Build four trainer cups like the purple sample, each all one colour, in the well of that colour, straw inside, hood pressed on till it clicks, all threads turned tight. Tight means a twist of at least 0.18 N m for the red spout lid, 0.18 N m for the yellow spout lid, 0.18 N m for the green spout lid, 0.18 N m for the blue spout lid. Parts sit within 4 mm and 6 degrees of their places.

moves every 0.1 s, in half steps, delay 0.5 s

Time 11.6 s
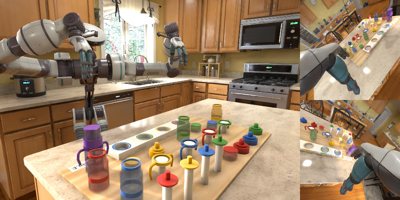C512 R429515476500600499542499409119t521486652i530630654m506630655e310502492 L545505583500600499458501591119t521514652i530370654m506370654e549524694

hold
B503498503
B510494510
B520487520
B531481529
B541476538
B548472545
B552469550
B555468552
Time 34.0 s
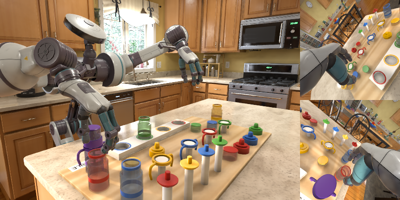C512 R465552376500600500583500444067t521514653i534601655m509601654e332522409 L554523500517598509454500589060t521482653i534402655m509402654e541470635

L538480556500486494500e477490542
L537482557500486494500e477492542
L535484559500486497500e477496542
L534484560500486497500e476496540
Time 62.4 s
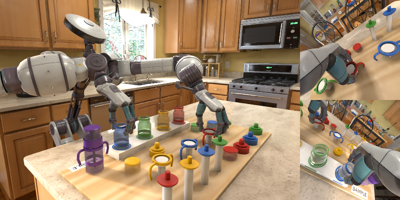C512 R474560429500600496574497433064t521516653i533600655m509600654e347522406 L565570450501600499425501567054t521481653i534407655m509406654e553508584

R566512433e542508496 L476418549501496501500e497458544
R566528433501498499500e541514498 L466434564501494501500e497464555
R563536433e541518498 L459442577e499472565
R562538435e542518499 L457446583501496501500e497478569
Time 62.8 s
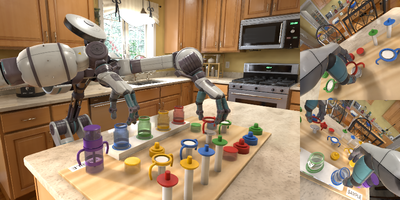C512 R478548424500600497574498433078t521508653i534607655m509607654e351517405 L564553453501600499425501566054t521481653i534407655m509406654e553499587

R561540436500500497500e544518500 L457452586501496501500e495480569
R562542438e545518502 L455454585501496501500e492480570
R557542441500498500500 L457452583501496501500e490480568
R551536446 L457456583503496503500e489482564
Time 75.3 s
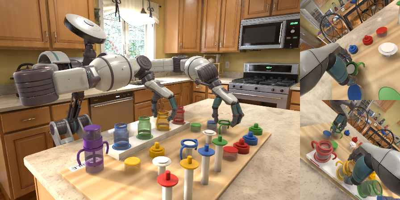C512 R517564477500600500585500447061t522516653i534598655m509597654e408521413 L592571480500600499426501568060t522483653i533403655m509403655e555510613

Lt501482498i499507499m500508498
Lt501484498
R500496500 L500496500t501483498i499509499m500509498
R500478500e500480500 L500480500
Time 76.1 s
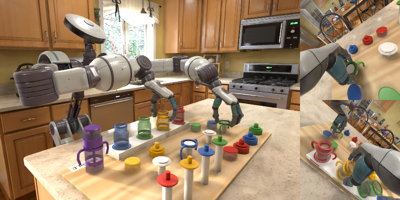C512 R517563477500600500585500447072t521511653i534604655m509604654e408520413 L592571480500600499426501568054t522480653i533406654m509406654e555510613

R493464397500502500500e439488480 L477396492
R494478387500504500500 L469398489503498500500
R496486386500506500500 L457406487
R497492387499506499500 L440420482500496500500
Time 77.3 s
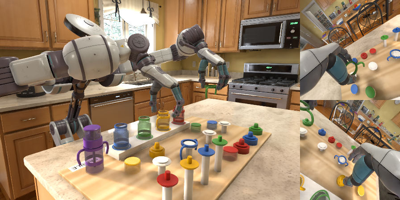C512 R514545423499600500580500440072t521511653i534604655m509604654e384513406 L566526473501600499423501564054t522480653i534406654m509407654e551487605

R496504386499506499500e494504500 L396486470501498501500e486474442
R496506386499506499500e500504500 L397490469500498500500e483472440
R497504387499504499500e506504500 L400492469500498500500e479468435
R497504387499504499500e511502503 L399494470501496501500e476470433
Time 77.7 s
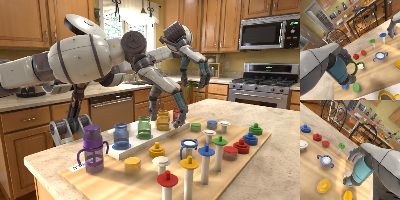C512 R513545399499600500579500438072t521511653i534604655m509604654e379514405 L544524466501600499422501562054t522480653i534406654m509407654e549482596

R496504388499504499500e517502502 L397504471501496501500e477478431
R496504397496504499500e521500504 L407532473500496500500e480494431
R498504410496504499500 L422558475e483506434
R501504435 L443584484501498501500e492520448
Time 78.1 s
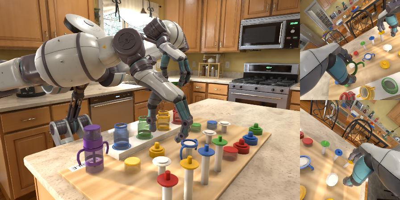C512 R512546374500600500577500436072t521511653i534604655m509604654e380515405 L522521460501600499421502561054t522480653i534406654m509407654e546476583

R502502460499502499500 L463594490501496501500
R501500482 L477594495
L489584497499498501500
L494562500e504528487
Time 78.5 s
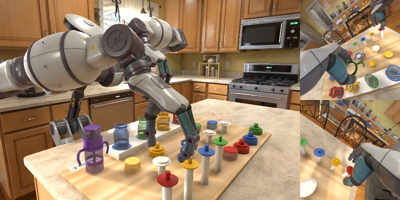C512 R511547352500600500575500433072t521511653i534604655m509604654e384515406 L502527454501600499419502559054t522480653i534406654m509407654e541474569

L497540500
L497518500
hold
Lt500483498
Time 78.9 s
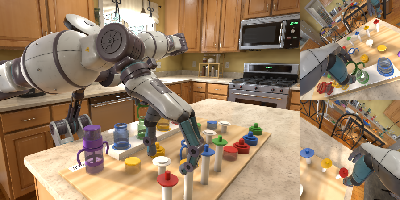C512 R511547346500600500574499433072t521511653i534604655m509604654e386515406 L496547452501600500418501557054t522480653i534406654m509407654e542482561

hold
hold
Ri499501500m500499500
Rt500494501i497508501m499488497
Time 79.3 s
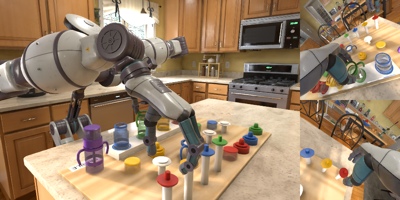C512 R511547346500600499574499433072t521511653i534604655m509604654e386515406 L496552452500600499418501557054t522480653i534406654m509407654e542484560

Rt500485501i493514501m498464477
Rt500480499i493520499m499456454
Rt500482497i492516497m500468451
Ri494509497
Rt500495499
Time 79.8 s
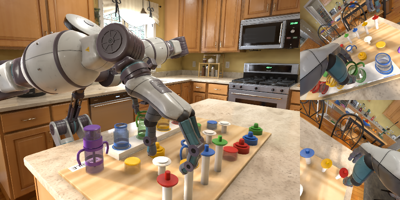C512 R511547346500600499574499433073t521511653i533605655m509603654e386515406 L496552452500600499418501557054t521481653i534406654m509407654e542484560

Rm501499493
Rm500501494
Rm500501496
Rt500501500i500493502
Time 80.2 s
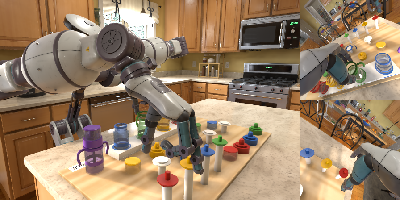C512 R511547346500600499574499433082t521489652i524627654m508555604e386515406 L496552452500600499418501557054t521481653i534406654m509407654e542484560

Rt500504501i500489502 L500502500
Rt500507501i500487501 L500506503501498499500
Rt500509501i500488500 L500510503503498500500
Rt500510500i500490500 L499512501
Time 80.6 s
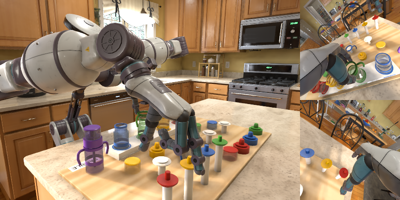C512 R511547346500600499574499433086t521486652i521629653m508554593e386515406 L496552452500600499418501557054t521481653i534406654m509407654e542484560

Rt500511500i500490500 L500512500
Rt500511500i500490500 L500512500
Rt500511500i500490500 L500510500
Rt500511500i500490500 L499510501
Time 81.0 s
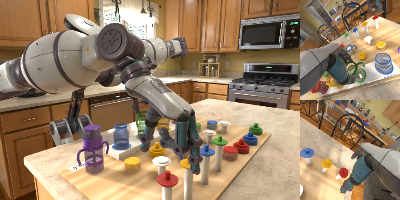C512 R511547346500600499574499433073t522492653i521616654m508555593e386515406 L496553452501600500417501556054t521481653i534406654m509407654e542484560

Rt500511500i501489500 L500510500
Rt500511500i501489500 L500512500
Rt500511500i501489500 L500510500
Rt500510500i500496500 L500510500
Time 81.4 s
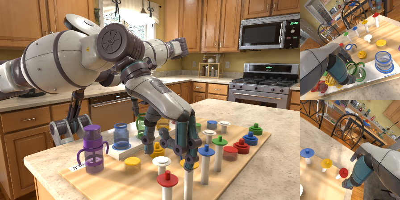C512 R511547346500600499574499433055t522504653i521604654m508555593e386515406 L496555452500600500417500556054t521481653i534406654m509407654e542486559

Rt500510500i500496500 L500510500
Rt500499500i500499500 L500510500
Rt501502499i501492499m500500499 L500510500
Rt500501500i500499500m500500501 L500510500e500498500
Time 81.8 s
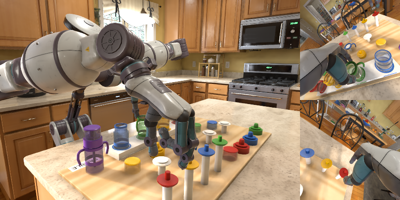C512 R511547346500600499574499433032t521520653i522589655m508555593e386515406 L496558452500600500417500556054t521481653i534406654m509407654e542487559

Rt500504500m500500501 L500510500
Rt499504501 L500510500
Rt500502500i500497500m500500499
Rt500508498i501491498m500500496 L500504500
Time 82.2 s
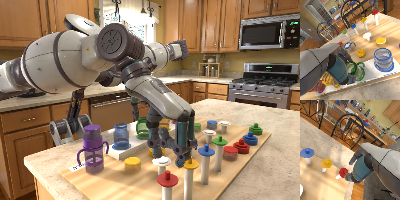C512 R511547346500600499574499433022t521527653i523584655m508555593e386515406 L496560452500600500417500556054t521481653i534406654m509407654e543489558

Rt500501500i500501500m500500499
Rm500500501
Lt501485498i499507499m500507499
Rm500500501 Lt500494500i500503500m500503500
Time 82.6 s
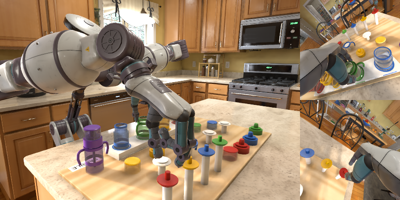C512 R511547346500600499574499433018t521531653i523583655m508555593e386515406 L496562452500600500417500556054t521481653i534406654m509407654e543489558

L500502500t500501500i500499500m500500499
Lm500500499
Li500499500m500499500
Lt500501500i500499500m500499500
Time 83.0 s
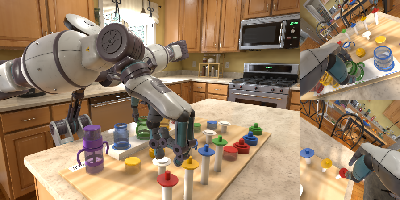C512 R511547346500600499574499433015t521533653i523582654m508555592e386515406 L496562452500600500417500556054t521481653i534406654m509406654e543489558

Lt500502500i500498500m500497500
Lt500501500
L500486500t500503500i500496500m500495500
L500464500t500506500i500493500m500493500
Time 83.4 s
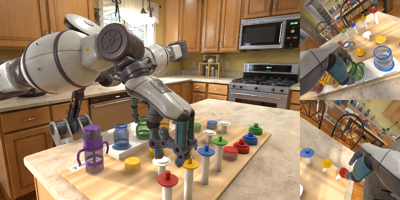C512 R511547346500600499574499433016t521532653i523583655m508555593e386515406 L496562452500600500417500556059t521483653i534404655m509404654e543489558

L514440491500502500500t500508500i500490500m500491500
L532426475e496464516
L557448458500506500500e496480507
L576486440500508500500e504508504
L589520433499508501500e507528496
L590536431497508500500e505534489
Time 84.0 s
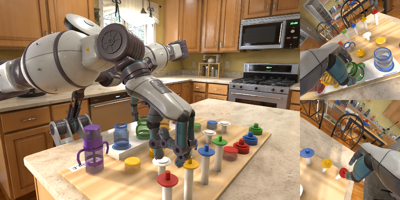C512 R511547346500600499574499433016t521532653i523583655m508555593e386515406 L496558452500600500417500556070t521488653i534398655m509397654e542486559

L586544436499508499500e504536484
L585546437497508497500e502540480
L579540440496506499500e501540479
L572540447497504500500e498538476
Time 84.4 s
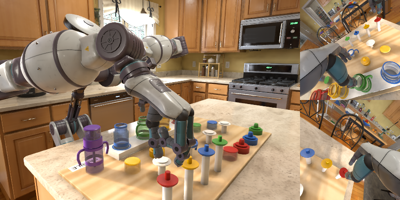C512 R511547347501600499574499433016t521532653i523583655m508555593e386515406 L509549442500600501420500560079t521492653i534393655m509393654e542486560

L557534458497504497500e497530477
L538524472e498522487
L519510485e500508497
hold
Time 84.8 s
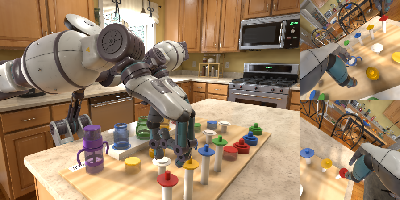C512 R511547346501600499574499433016t521532653i523583655m508555593e386515406 L527557429500600501423500564079t521492653i534393655m509393654e543494555

hold
hold
hold
hold
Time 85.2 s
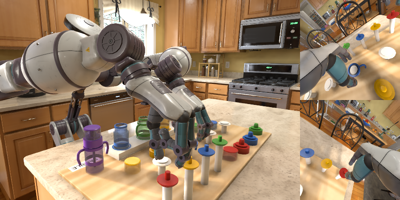C512 R511547346500600499574499433016t521532653i523583655m508555593e386515406 L538563421501600500425500566079t521492653i534393655m509393654e542498552

L499512499500502503500t500498500i500501500m500501500
L499522499t500495500i500505500m500504500
L500532500t500494500m500505500
L500532500i500505500m500505500
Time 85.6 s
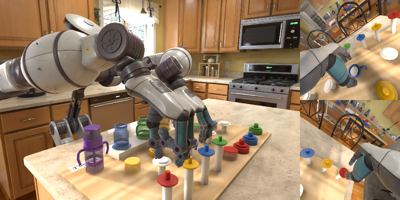C512 R511547347500600499574499433016t521532653i523583655m508555593e386515406 L538563421501600499425501566079t521492653i534393655m509393654e542498552

L500526500t500496500i500505500m500505500
L500516500t500496500i500505500m500505500
Lt500496500i500505500m500505500
Lt500496500i500505500m500505500
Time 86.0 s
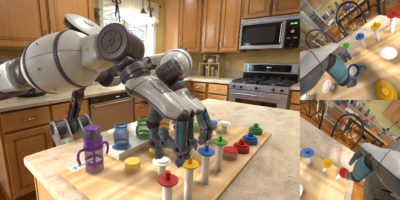C512 R511547346500600499574499433016t521532653i523583655m508555593e386515406 L538566420500600500425500567074t521489653i534396655m509395654e542501552

Lt500496500i500505500m500505500
Lt500501500i500505500m500505500
Lt500498500i500501500m500501500
Lt501490499i499502499m500502499
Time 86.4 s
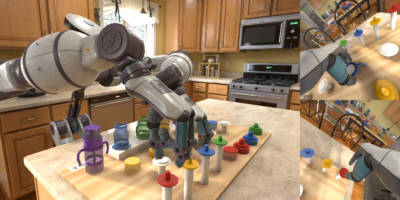C512 R511547346500600499574499433016t521532653i523583655m508555593e386515406 L538571420500600500425500566062t521484653i534402655m509401654e543503551

Lt501483498i499505499m500504499
Lt501483498i499507499m500506498
L501498499t501483498i499510499m500509498
L503482497
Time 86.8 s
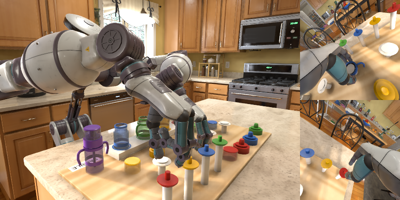C512 R511547346500600499574499433016t521532653i523583655m508555593e386515406 L538571420500600500425500566057t521484653i534407655m509407654e543503551

L506460494e496476499
L508430491e493462496
L511408488500498500500e489454495
L510396487e486450492
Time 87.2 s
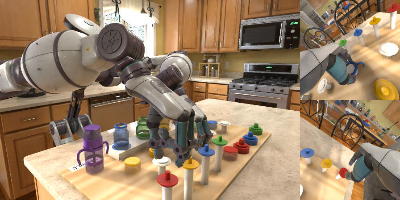C512 R511547346500600499574499433016t521532653i523583655m508555593e386515406 L538571420500600500425500566054t521480653i533406654m509406654e543503551

L507396487500498500500e484452490
L503394489e483452489
L498396490501498499500e480452489
L487398493501498499500e478454488
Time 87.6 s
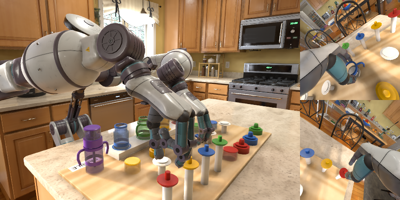C512 R511547346500600499574499433016t521532653i523583655m508555593e386515406 L540561419500600499425500566054t521481653i533406655m509406654e541496551

L473400494500498500500e477452489
L446426504500496500500e480458492
L421452510e482460496
L404480517500496500500e484468496
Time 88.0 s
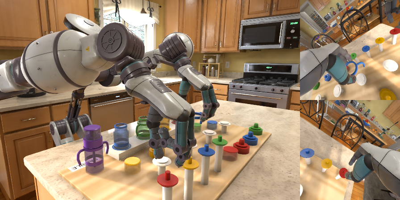C512 R511547346500600499574499433016t521532653i523583655m508555593e386515406 L541538417500600499424500565054t521481653i533406655m509406654e538486549

L399492519500496500500e486474495
L396500522501496499500e484478490
L396498522503496500500e480478484
L394498521501496501500e480480484
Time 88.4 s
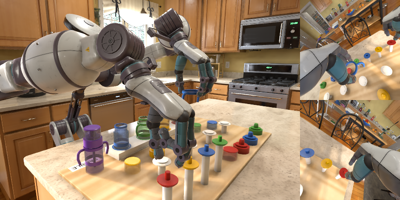C512 R511547346500600499574499433016t521532653i523583655m508555593e386515406 L532520417500600499423500564054t521481653i533406655m509406654e533477548

L396498520e477478481
L397504521501496501500e475482477
L401514519e474486472
L416542516501496501500e479500469
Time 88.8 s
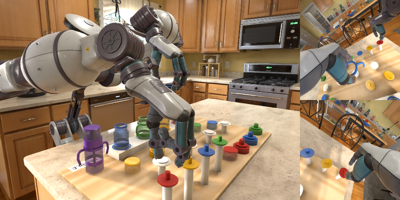C512 R511547346500600499574499433016t521532653i523583655m508555593e386515406 L511518421501600499421502561054t521481653i533406655m509406654e530472546

L435570513501496501500e488518469
L458594510501496501500e496532472
L476602505501496501500e501540473
L487594502e505544477
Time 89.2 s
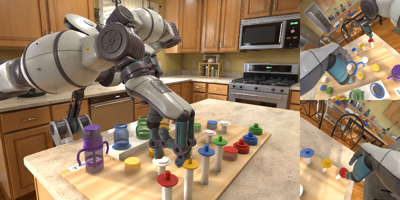C512 R511547346500600499574499433016t521532653i523583655m508555593e386515406 L488519425500600499419501559054t521481653i533406655m509406654e525468541

L493584502501498501500e507538484
L496562502500498500500
L499540501
L499518501
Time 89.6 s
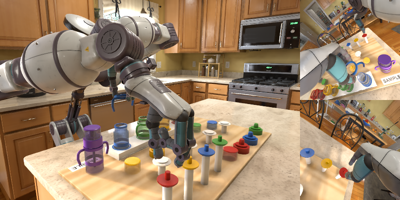C512 R511547346500600499574499433016t521532653i523583655m508555593e386515406 L476535428500600499418501557054t521481653i533406655m509406654e523473535

hold
hold
hold
hold
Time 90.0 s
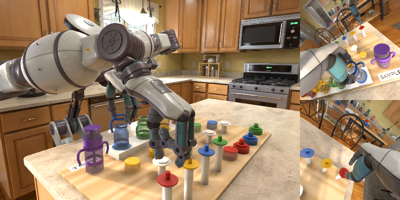C512 R511547346500600499574499433016t521532653i523583655m508555593e386515406 L475551428500600499417501555054t521481653i533406655m509406654e524480532

L500502500
L499506501
L497510503
L497510503503500500500
L499510501t500483498i500509499
L499510499
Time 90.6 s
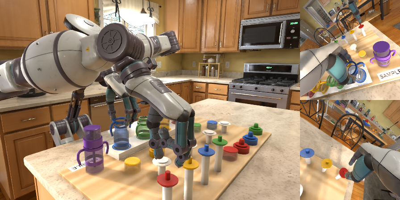C512 R511547346500600499574499433016t521532653i523583655m508555593e386515406 L475552428500600499417501555054t521481653i533406655m509406654e524480532

L500510500
L500510500
L500510500
L500510500
